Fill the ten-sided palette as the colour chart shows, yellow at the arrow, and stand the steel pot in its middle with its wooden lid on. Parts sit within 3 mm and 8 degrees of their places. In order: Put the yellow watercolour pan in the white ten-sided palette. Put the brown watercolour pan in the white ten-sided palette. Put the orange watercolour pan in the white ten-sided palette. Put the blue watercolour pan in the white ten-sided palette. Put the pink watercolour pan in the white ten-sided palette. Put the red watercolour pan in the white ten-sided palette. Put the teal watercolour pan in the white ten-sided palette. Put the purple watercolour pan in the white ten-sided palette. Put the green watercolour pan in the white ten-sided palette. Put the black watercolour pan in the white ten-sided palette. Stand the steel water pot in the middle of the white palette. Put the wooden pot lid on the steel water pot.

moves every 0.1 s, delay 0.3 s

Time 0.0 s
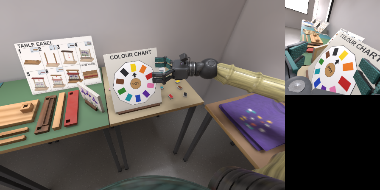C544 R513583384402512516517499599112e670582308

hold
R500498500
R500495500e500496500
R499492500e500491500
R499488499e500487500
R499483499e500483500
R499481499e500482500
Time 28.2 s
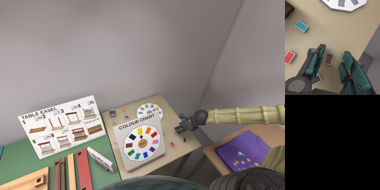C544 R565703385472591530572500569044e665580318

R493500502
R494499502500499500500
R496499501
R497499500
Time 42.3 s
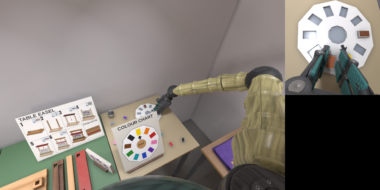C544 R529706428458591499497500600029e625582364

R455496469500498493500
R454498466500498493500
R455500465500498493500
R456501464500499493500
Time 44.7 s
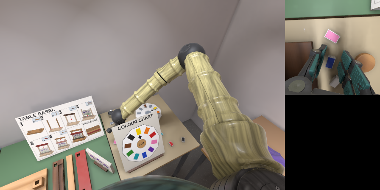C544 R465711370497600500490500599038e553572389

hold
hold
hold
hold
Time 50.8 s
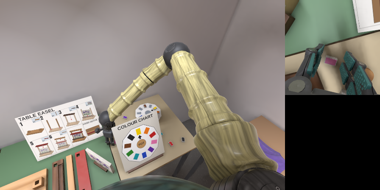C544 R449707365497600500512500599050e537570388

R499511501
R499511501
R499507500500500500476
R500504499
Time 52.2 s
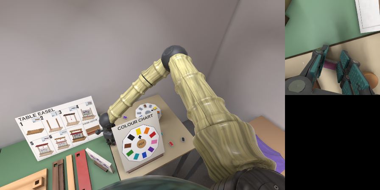C544 R448712366497600501513500599031e535573388

R524481516500494500500
R534485523500492500500
R541491528499492500500
R544495529499492500500
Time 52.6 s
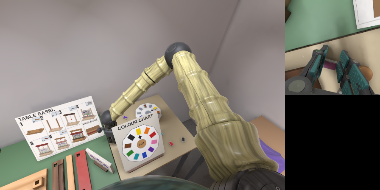C543 R456705371497600501506499600031e542567389

R545498529500492500500e544493497
R545498530500491500500e544495495
R545499530500491499500e541496494
R545499529500492499500
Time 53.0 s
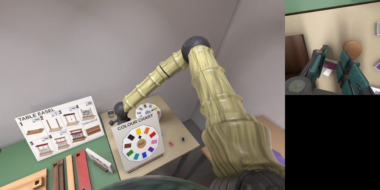C544 R475704383496600500493500600031e561563388

R544498530500492500500
R545500530500491500500
R545501530501491499500
R543504528501492499500
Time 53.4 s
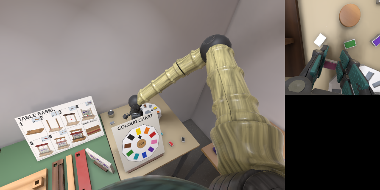C544 R492703395496600499482500598031e579561385

R535506523500493500500
R524506516500494500500
R512503508
hold
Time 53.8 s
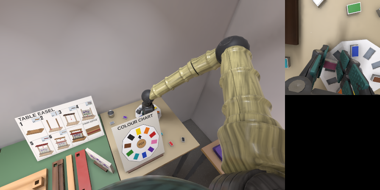C544 R510704407496600499470500595031e592561381

hold
hold
R500505500500499500500
R501511500
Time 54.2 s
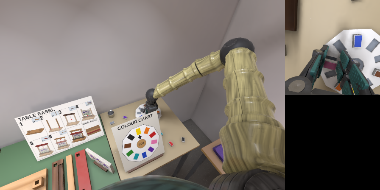C544 R514705409497600499467500594031e594562380

R500511500
R499508500
R500506499
R501507499
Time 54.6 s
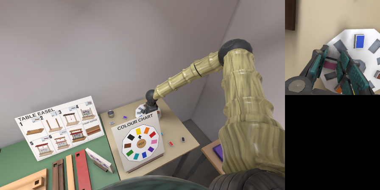C544 R514709409497600499466500594031e593564381

R501508500
R501508500499500500510
R501506500499499501507
R501505500
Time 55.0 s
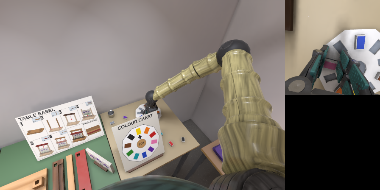C543 R514709410497600500466499594031e592564382

hold
R499499499500500500500
hold
hold
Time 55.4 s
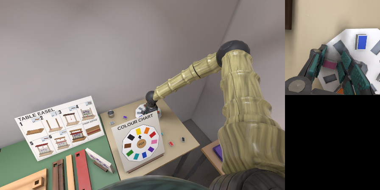C544 R514710409497600499466500594038e592565381

hold
hold
R500490500500504501500
R501482500499508502500
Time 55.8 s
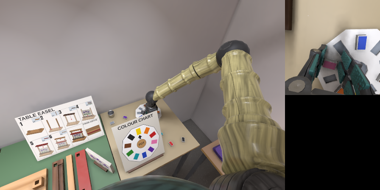C544 R514710409497600499466500594038e592565381

R507483497499513503500
R515491493499516504500
R521494490499517505500
R525495488500518505500e540501481
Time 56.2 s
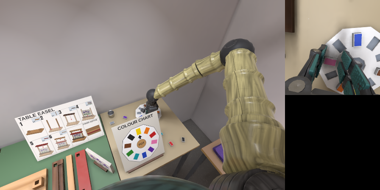C544 R515705409494600499477500597038e597562379

R526495485500518504500
R525496484500518504500
R524497483500518505500
R524499481501518505500
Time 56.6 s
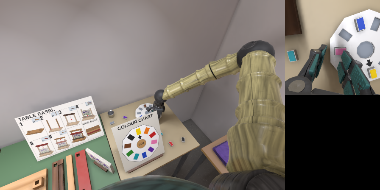C544 R527703403486599501507500600038e613562372

R522499478501517504500
R519499477501517504500
R516500475502518504500
R514500473502518504500
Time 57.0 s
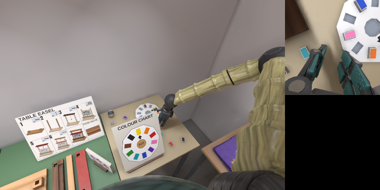C544 R537702394480598507533500595038e629564361

R512499472502517504500
R511500472503517504500
R508501471503518504500
R506502470503518504500
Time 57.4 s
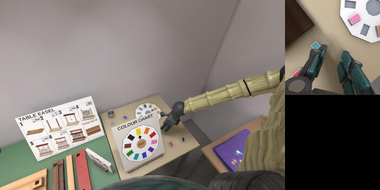C544 R543702383477596516557500582038e644570348

R505504470503518503500
R504505471503517503500
R503505476503516503500
R501503483503514502500
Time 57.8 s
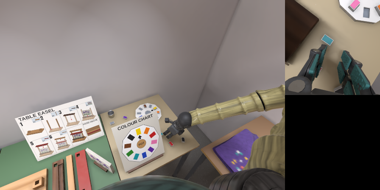C544 R546704372478594525574500567038e653577338

R500502491502508501500
hold
hold
hold
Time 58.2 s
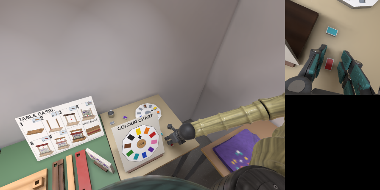C544 R547705364480592533586500551038e654580336

R501508499
R501515498
R500514498500501500500
R500508500500501500476
R500504499
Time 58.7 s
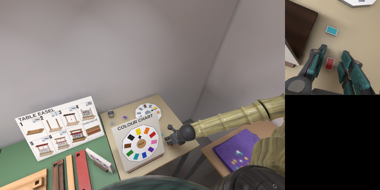C544 R547708364480592533586500551038e653581338

R499502499
hold
hold
R497491506500498500490
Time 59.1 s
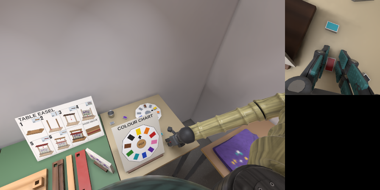C544 R547711364481592534586500550019e651582339

R494483514500495500490
R489482525500493500491e499492502
R486486534500492500500e492493510
R483490541500491500500
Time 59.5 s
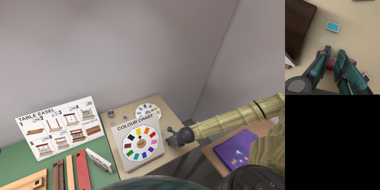C544 R547709366480592533585500552019e652580338

R482493544500490500500
R482495545500490500500
R482497544500491500500
R482498543500491500500
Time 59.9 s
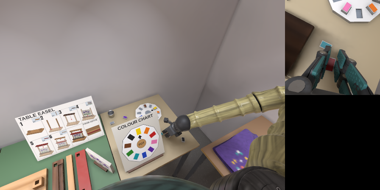C544 R540703381476592530578500563019e646576346

R482498544500491500500e468486528
R482500544500491500500
R483503542501491500500
R486504534501492499500
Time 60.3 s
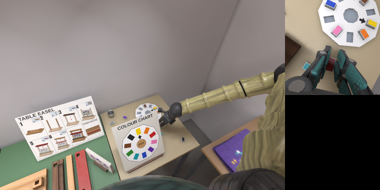C544 R532702400471592526568500573019e633569358

R490504524500493499500
R495502512500496500500
R499500503
hold
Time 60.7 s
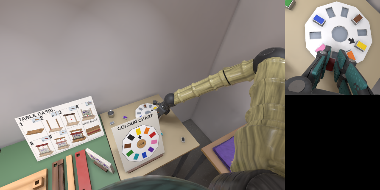C544 R525704418469592522557500582019e618563369

hold
R499505500
R499510500500499500500
R500510499
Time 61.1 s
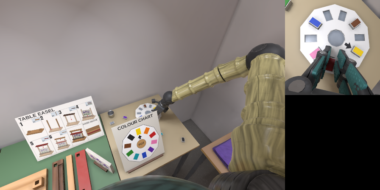C544 R525704419468592522556500583019e616563370

R500507499
R500505499
R499504499
R499503500
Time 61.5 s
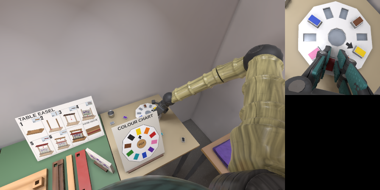C544 R525707419468592521555500583019e615565370

R500503500500500500510
R500500500500500500507
R500499500
R499498500
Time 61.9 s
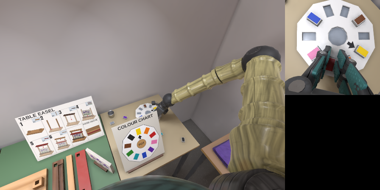C544 R525709419468592521555500583020e614566371

hold
hold
hold
hold
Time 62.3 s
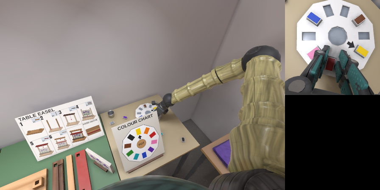C544 R525709419468592521556500583026e615565371

R500500500
hold
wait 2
R499490500500504500500
R500482498500507500528
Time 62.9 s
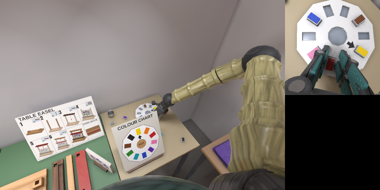C544 R525709419468592521556500583026e615565371

R504483484501511500500
R508489469501514500500
R510493457501515500500
R511496451500515501500
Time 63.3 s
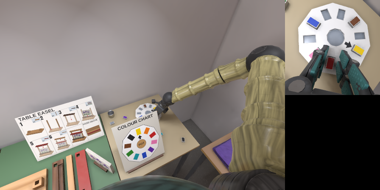C544 R527703414471592526566500575054e621566367

R511502448500515501500
R511506449501515500500
R509508459501514500500
R506508471500512501500
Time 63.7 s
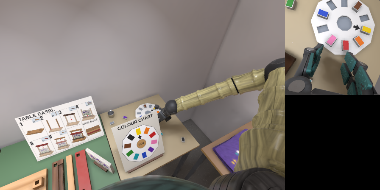C544 R531702394477592532581500558054e635574356

R502505485500507501500
R501502495
hold
hold
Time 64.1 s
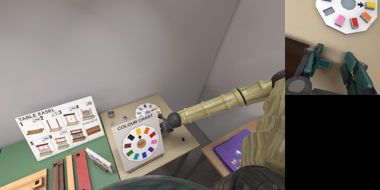C544 R534705383481591536589500546054e640580352

R497503498
R495507496500500499500
R496509497
R498509498
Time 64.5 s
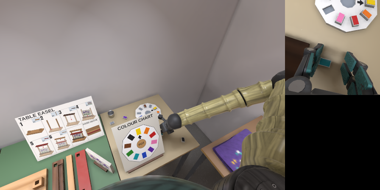C544 R533706383481591536589500546054e639580353

R500508499
R500507500500500500472e500506500
R500504500e500503500
R500502499e501500500
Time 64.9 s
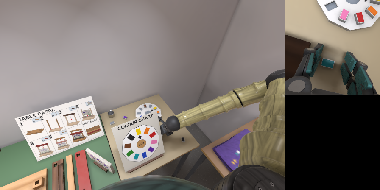C544 R533710382482591536589499546054e637582355

hold
hold
hold
hold
